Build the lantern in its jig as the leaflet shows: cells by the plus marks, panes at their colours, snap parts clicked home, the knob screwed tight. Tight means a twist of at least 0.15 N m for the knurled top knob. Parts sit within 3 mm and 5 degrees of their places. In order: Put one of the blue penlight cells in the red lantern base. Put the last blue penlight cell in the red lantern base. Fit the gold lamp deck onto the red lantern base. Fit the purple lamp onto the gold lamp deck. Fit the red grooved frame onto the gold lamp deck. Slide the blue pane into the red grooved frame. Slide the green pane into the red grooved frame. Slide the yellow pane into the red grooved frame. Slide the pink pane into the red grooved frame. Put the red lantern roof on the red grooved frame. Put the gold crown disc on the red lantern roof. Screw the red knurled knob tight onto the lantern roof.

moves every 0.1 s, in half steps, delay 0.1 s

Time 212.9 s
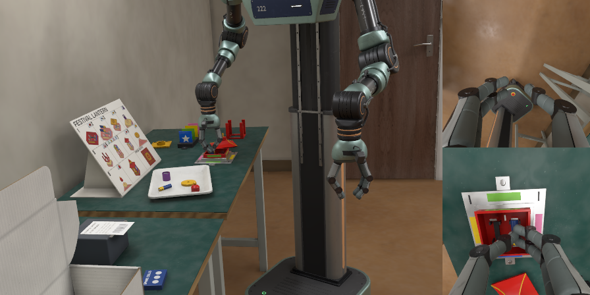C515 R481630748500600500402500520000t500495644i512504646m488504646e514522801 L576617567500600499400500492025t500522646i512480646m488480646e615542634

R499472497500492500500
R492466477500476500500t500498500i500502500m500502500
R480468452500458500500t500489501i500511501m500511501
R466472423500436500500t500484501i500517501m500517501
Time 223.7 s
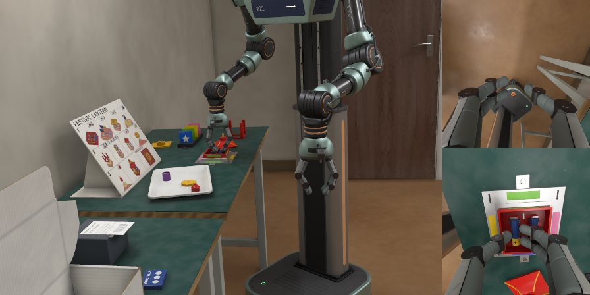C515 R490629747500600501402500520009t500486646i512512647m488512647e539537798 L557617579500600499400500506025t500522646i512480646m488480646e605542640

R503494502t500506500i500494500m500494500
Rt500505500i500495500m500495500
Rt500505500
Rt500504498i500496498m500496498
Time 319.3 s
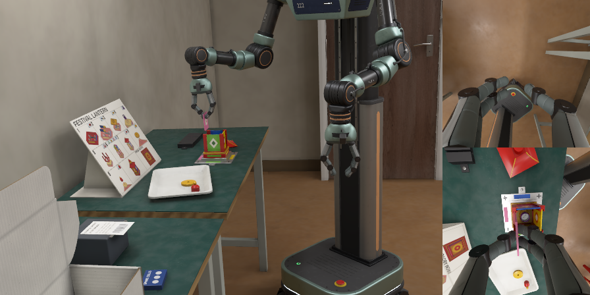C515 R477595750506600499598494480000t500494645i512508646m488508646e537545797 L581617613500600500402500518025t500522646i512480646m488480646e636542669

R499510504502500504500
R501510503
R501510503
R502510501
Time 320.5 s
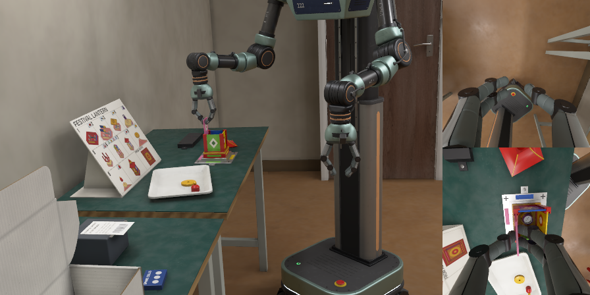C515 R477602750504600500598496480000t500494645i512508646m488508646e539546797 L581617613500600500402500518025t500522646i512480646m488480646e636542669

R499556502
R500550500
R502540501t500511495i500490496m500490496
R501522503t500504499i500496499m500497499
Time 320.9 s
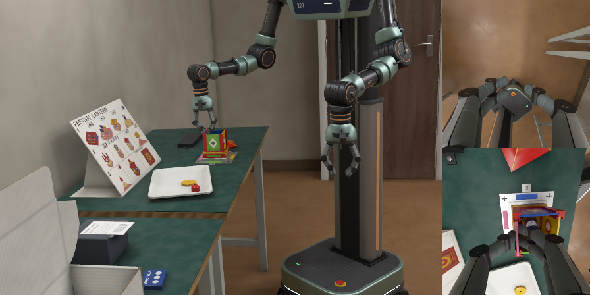C515 R477613750504600500598496480000t500494645i512508646m488508646e540546795 L581617613500600500402500518025t500522646i512480646m488480646e636542669

R501506503t500499500i500501500m500501500
Rt500498500i500502500m500502500
Rt500497499i500503499m500503499
Rt500496500i500504500m500504500
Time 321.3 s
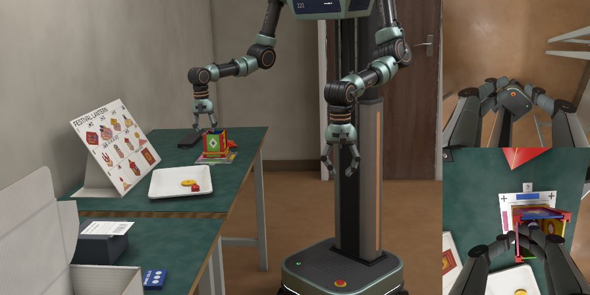C515 R477615750504600500598496480002t500491646i512510647m488510647e540546795 L581617613500600500402500518025t500522646i512480646m488480646e636542669

Rt500492500i500506500m500507500
Ri500504500m500504500
Rm500502500
hold
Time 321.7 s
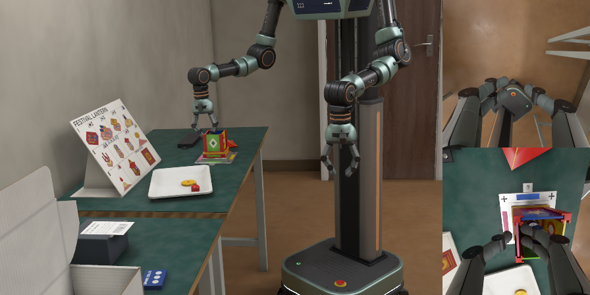C515 R477615750504600500598496480014t500484646i512515647m488515646e540546795 L581617613500600500402500518025t500522646i512480646m488480646e636542669

hold
hold
R501480503
R502460504499502502500t500496500i500504500m500504500
R505450511499510502500t500488500i500512500m500512500
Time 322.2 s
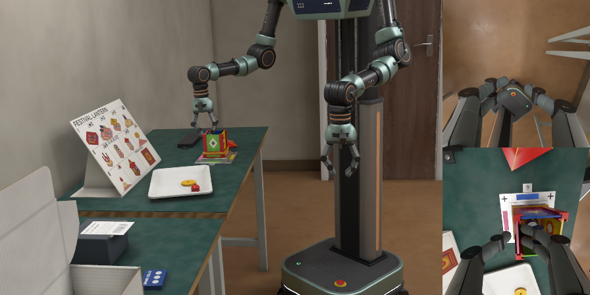C515 R477612750504600500598497480016t500483646i512516647m488516646e540546795 L581617613500600500402500518025t500522646i512480646m488480646e636542669

R508454523500520500500i500512500m500512500
R518466554500538500500
R530480587500558500500
R539500609501570503500
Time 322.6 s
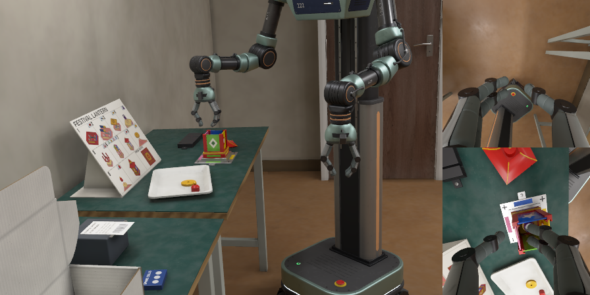C515 R480604758503600499591497459038t500472646i512527647m488527646e541546803 L581617613500600500402500518025t500522646i512480646m488480646e636542669

R540514618501576503500
R542530619502578501500
R536538606500574500500
R530540587500564500500
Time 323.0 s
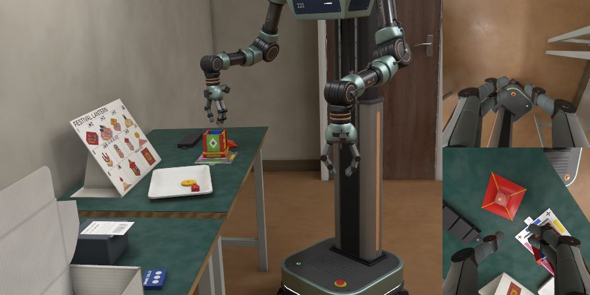C515 R488608783500600500556499417040t500471646i512528647m488528646e547541831 L581617613500600499402500518025t500522646i512480646m488480646e636542669

R523536562502550501500
R516532540502536501500
R510524524502522501500
R505516513500514500500
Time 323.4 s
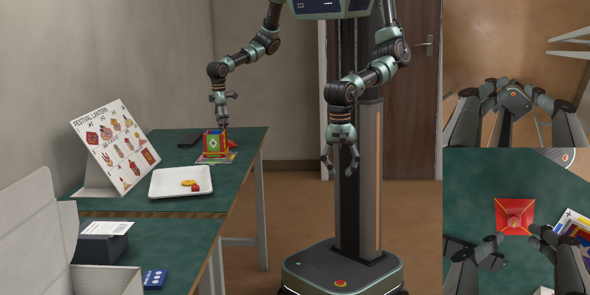C515 R492616795500600500525500403040t500471646i512528647m488528646e551534843 L581617613500600499402500518025t500522646i512480646m488480646e636542669

R504514508500510500500
hold
hold
hold
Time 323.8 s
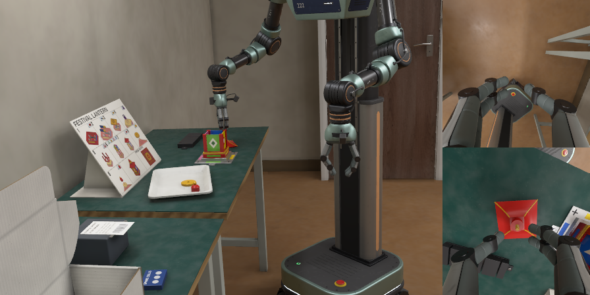C515 R493618796500600500520500402040t500471646i512528647m488528646e552534843 L581617613500600499402500518025t500522646i512480646m488480646e636542669

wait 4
R501500498
hold
hold
hold
R504510501
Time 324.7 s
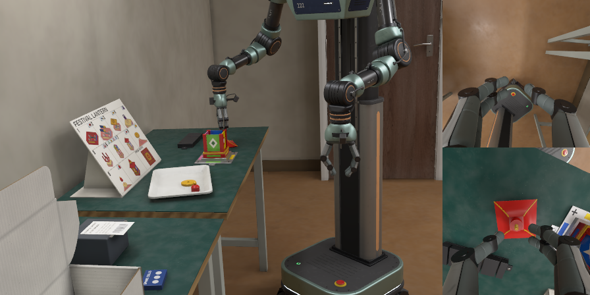C515 R493618795500600500520500402040t500471646i512528647m488528646e552535843 L581617613500600499402500518025t500522646i512480646m488480646e636542669

R504524501
R503536499
R500540500t500505500i500496500m500496500
R502534501t500506500i500495500m500495500
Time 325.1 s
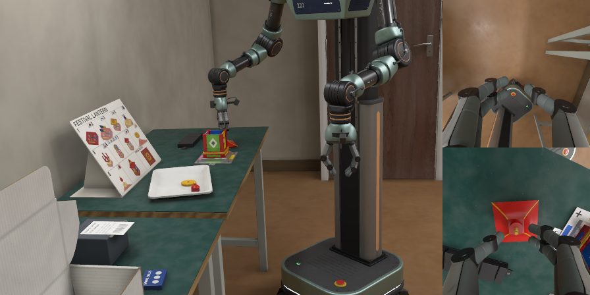C515 R493623795500600500520500402040t500471646i512528647m488528646e553537840 L581617613500600499402500518025t500522646i512480646m488480646e636542669

R502526501i500495500
R502514501t500506500i500495500m500495500
Rt500506500i500495500m500495500
Rt500501500i500495500m500495500
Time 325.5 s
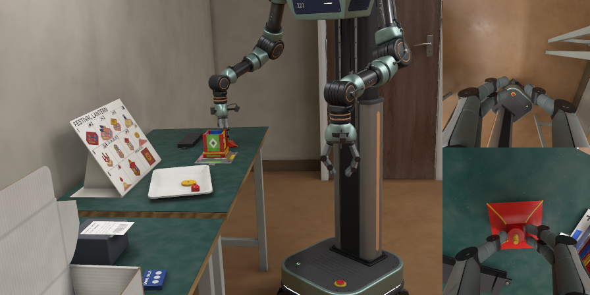C515 R493629795500600500520500402029t500477646i512523647m488523646e554539836 L581617613500600499402500518025t500522646i512480646m488480646e636542669

Ri500495500m500495500
Rt500501500i500499500m500500501
Rt500518493i500490496m500490496
Rt500533484i500479491m500479491
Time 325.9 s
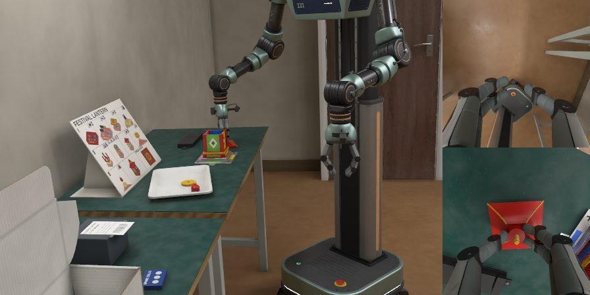C515 R493629795500600500520500402023t500478646i512519647m488519647e554539836 L581617613500600499402500518025t500522646i512480646m488480646e636542669

Rt500540474i500470485m500470484
R502494501t500537476
R502478501500502500500i500469484m500469484
R501456498500504500500
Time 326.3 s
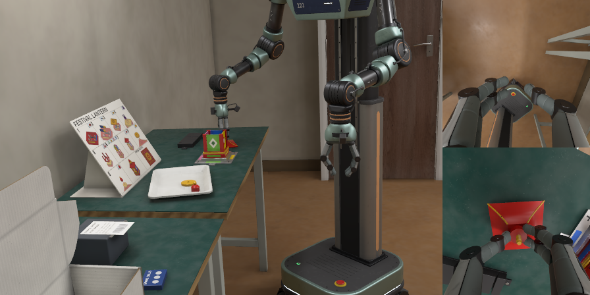C515 R493629795500600500520500402017t500484644i512518646m488518646e554539837 L581617613500600499402500518025t500522646i512480646m488480646e636542669

R496426488497510501500
R497404473497516501500
R493398447498520499500
R490406423498524499500
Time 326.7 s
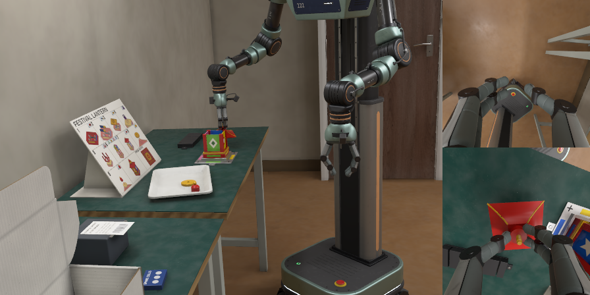C515 R493615792499600499513499401017t500484644i512518646m488518646e551535843 L581617613500600499402500518025t500522646i512480646m488480646e636542669

R486418400498524499500
R485432388498524499500
R484450382500522500500
R485466385499522502500
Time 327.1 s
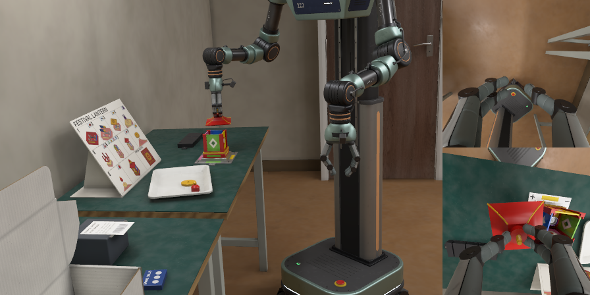C515 R489597772500600498495498400017t500484644i512518646m488518646e548542827 L581617613500600499402500518025t500522646i512480646m488480646e636542669

R487484399497518501500
R491500425497514501500
R496514456500510500500
R498524482500506500500
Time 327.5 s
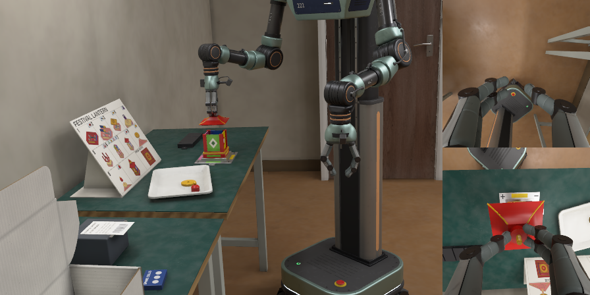C515 R486593751499600497481497402017t500484644i512518646m488518646e548548802 L581617613500600500402500518025t500522646i512480646m488480646e636542669

R499522497
R500516500
hold
Rt500535478i500468484
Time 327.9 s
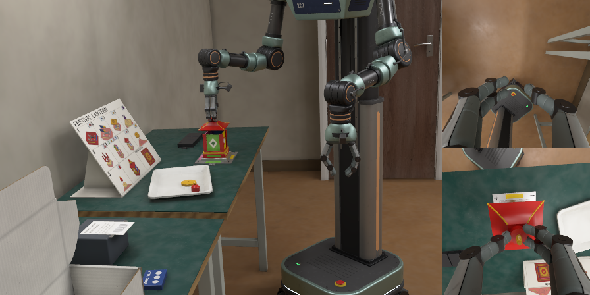C515 R486598748499600497479497402017t500484644i512518646m488518646e549548798 L581617613500600499402500518025t500522646i512480646m488480646e636542669

R501498503
hold
hold
hold
hold
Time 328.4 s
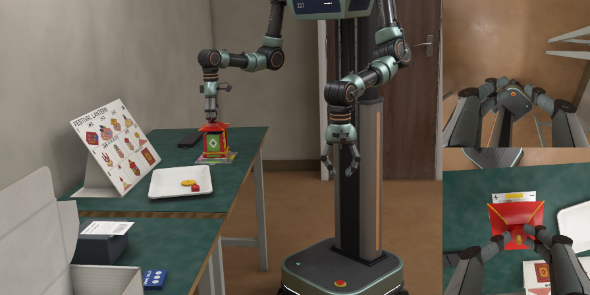C515 R486598748499600497479497402017t500484644i512518646m488518646e549548798 L581617613500600500402500518025t500522646i512480646m488480646e636542669

hold
R502502504497500501500
R504508505
R503510507497498501500
R503510507
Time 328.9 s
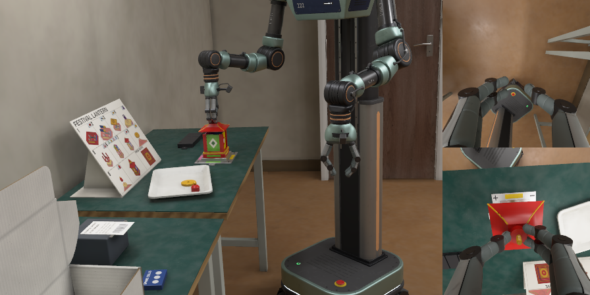C515 R486599748499600496479496402017t500484644i512518646m488518646e549548799 L581617613500600500402500518025t500522646i512480646m488480646e636542669

R502510504
R502510501
R502508501
R502510501
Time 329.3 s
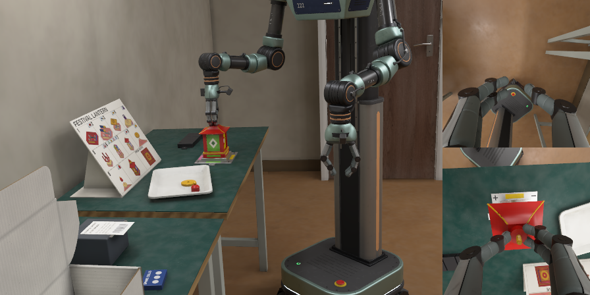C515 R486602749499600495480495402017t500484644i512518646m488518646e550548800 L581617613500600500402500518025t500522646i512480646m488480646e636542669

R502510501
R502512504
R502516504
R502520504
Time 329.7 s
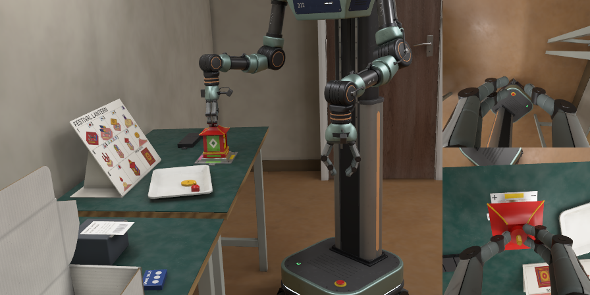C515 R486603749498600495480495402017t500484644i512518646m488518646e550548800 L581617613500600499402500518025t500522646i512480646m488480646e636542669

R501524503
R502528504t500536477i500469485m500470485
R502528504
hold
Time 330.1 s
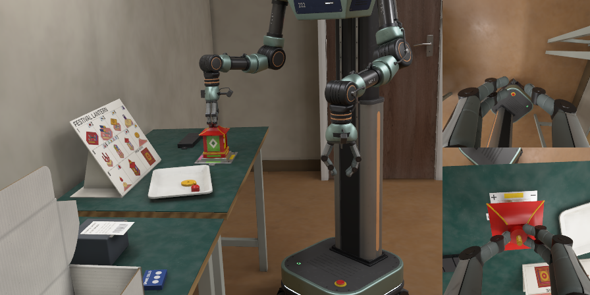C515 R486603749498600495480494402017t500485644i512518646m488518646e550548800 L582617613499600499402499518025t500522646i512480646m488480646e636541669

hold
hold
hold
R502518504t500521490i500482494m500482494
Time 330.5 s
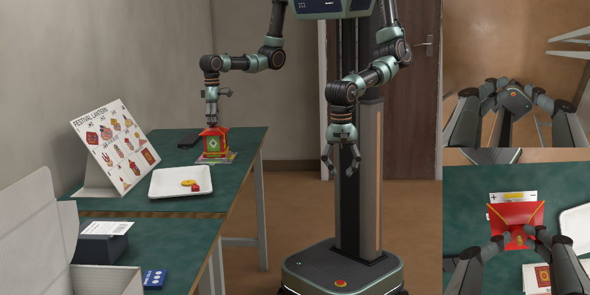C515 R486603749498600495480494402017t500485644i512518646m488518646e550548800 L581617613499600499402499518025t500522646i512480646m488480646e636542669

R502510504t500502499i500498500m500498500
R502504504t500499500i500501500m500501500
R502498504t500498500i500502500m500502500
R502482504t500497500i500503500m500503500
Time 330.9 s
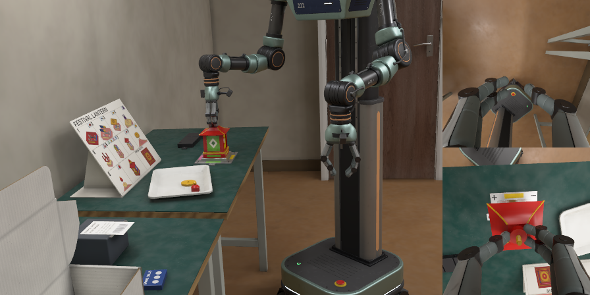C515 R486603749499600495480495402021t500482644i512520646m488520646e550548800 L581617613500600500402500518025t500522646i512480646m488480646e636542669

R502462504t500494500i500505500m500505500
R502450504t500493501i500505500m500505500
R496448502t500494501
R472464505501498498500t500487501i500510500m500511500
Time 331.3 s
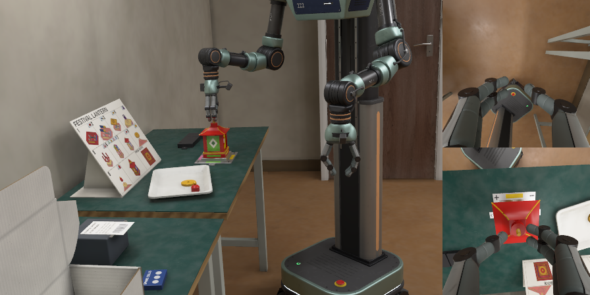C515 R486595749499600495480495402032t500476644i512525646m488525646e549548800 L581617613500600500402500518025t500522646i512480646m488480646e636542669

R444484507504498498500t500484501i500514500m500514500
R420500510507498497500
R412504512507496497500
R427504510
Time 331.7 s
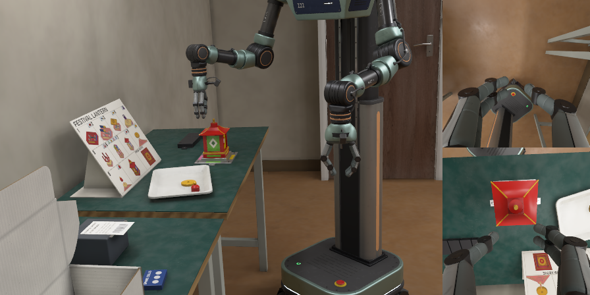C515 R473593751501600499481499402060t500461646i512538647m488538646e538545799 L581617613500600500402500518025t500522646i512480646m488480646e636542669

R447502510503498499500m500502500
R478500507
R496498502
hold
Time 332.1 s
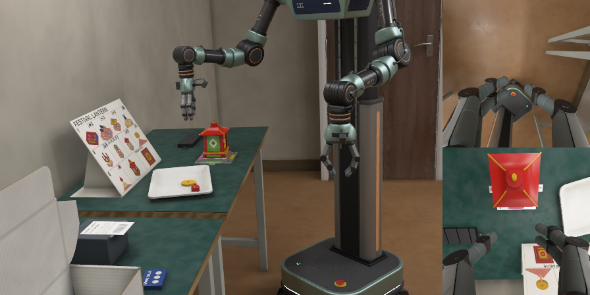C515 R463593752502600501483501402063t500459646i512539646m488540646e528541796 L581617613500600500402500518025t500522646i512480646m488480646e636542669

hold
hold
B502503498
B505509496
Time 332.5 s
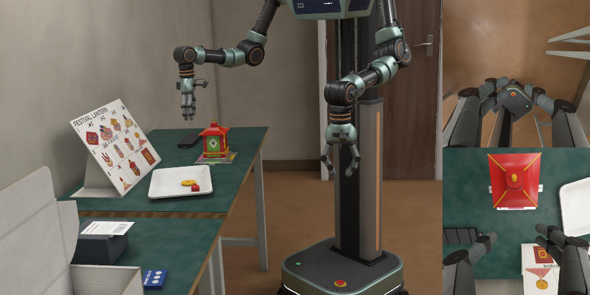C515 R463594752502600501483501402063t500459646i512539646m488540646e528541796 L581617613500600499402500518025t500522646i512480646m488480646e636542669

B508516492
B512522489
B515528486
B518534484
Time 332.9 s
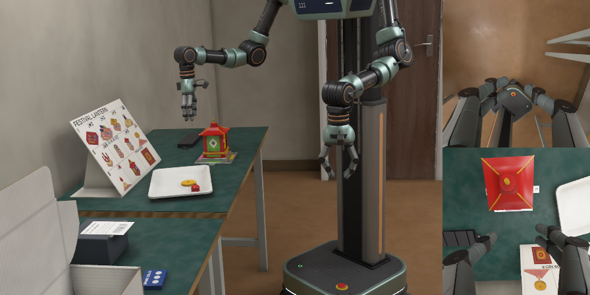C515 R464594748502600500480501402063t500459646i512539646m488540646e530541791 L578617606500600499402500521025t500522646i512480646m488480646e635542662

B521540481
B525544478
B527548476
B529552474
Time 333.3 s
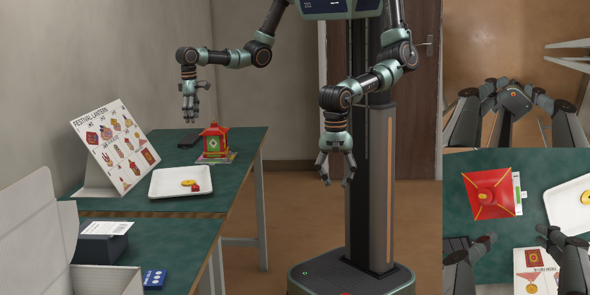C515 R467593737502600500474501403063t500459646i512539646m488540646e534541777 L572617588500600499404500526025t500522646i512480646m488480646e632542642

R500498500 B531557472
B532558471
B535561469
B535561469
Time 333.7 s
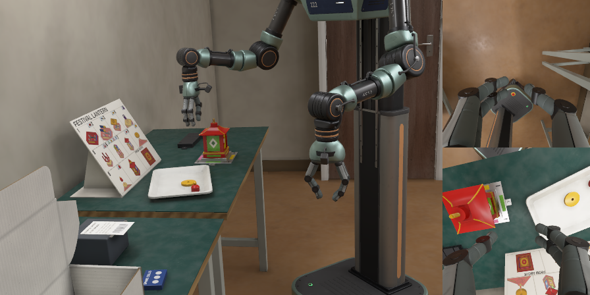C515 R468593722502600500466501406063t500459646i512539646m488540646e539541756 L560617565500600499406500535025t500522646i512480646m488480646e625542614

B535563469
B535564468
B535562469
B535561469
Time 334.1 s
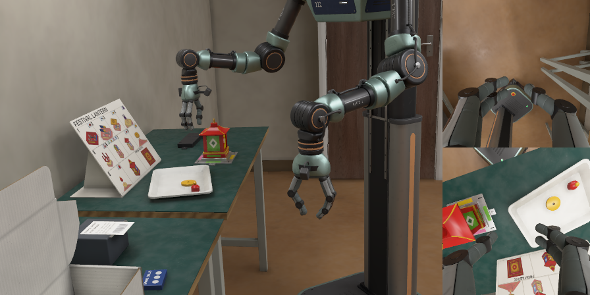C515 R469593704502600500457501410063t500459646i512539646m488540646e543541733 L545617539500600500410500543025t500522646i512480646m488480646e615542582

B534560470
B533559471
B531556472
B528551474
